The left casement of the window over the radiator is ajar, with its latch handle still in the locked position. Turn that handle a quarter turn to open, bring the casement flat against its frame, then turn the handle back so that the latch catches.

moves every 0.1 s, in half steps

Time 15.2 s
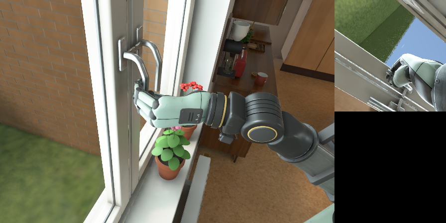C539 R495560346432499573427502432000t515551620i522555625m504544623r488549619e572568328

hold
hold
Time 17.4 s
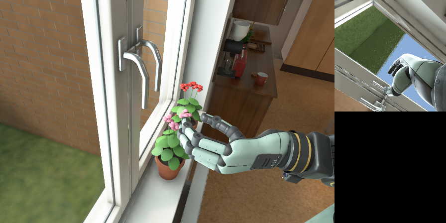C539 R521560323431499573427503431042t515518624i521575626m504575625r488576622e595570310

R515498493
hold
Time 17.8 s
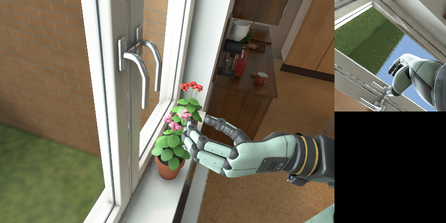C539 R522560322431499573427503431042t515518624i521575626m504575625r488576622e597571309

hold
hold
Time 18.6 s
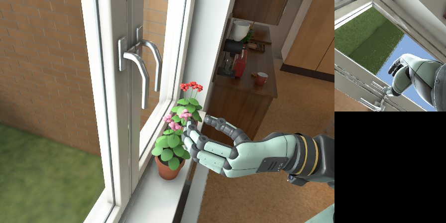C539 R522560322431499573427503431042t515518624i521575626m504575625r488576622e597571309

hold
hold
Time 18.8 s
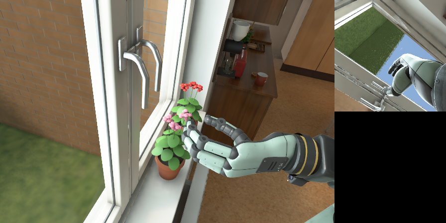C539 R522560322431499573427503431042t515518624i521575626m504575625r488576622e597571309

hold
hold
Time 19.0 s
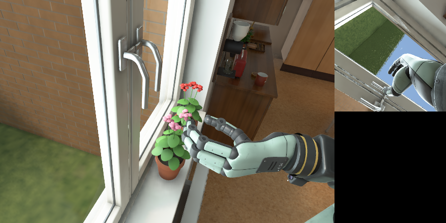C539 R522560322431499573427503431042t515518624i521575626m504575625r488576622e597571309

done
